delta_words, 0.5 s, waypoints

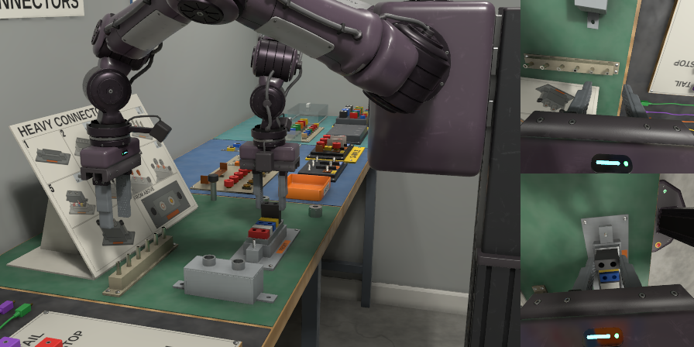R 20 384 1191, 3 100 1, 96 -2 -29, 36. L -238 333 967, 0 100 0, -29 0 -96, 47. Base. Camera 464, 0 26 97, 100 0 0

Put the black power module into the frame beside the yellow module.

R right 1 down 15 away 1 tipleft 1 close 36 L right 0 B500500500
